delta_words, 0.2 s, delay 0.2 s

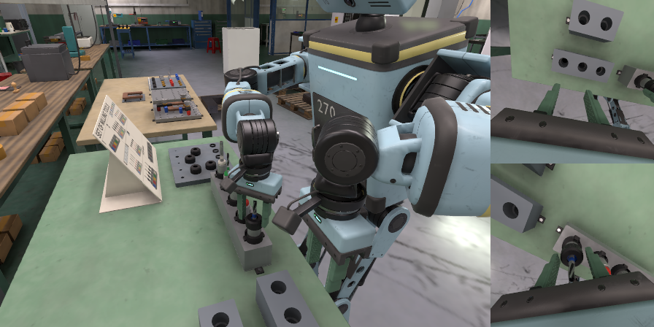R 22 437 532, -1 100 1, -89 -1 46, 49. L 122 355 309, 0 100 0, -31 0 95, 46. Base. Camera 1413, 0 48 88, 100 -1 0

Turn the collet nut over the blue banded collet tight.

R right 0 ccw 13 close 18 L right 0 tipaway 0 B500500500
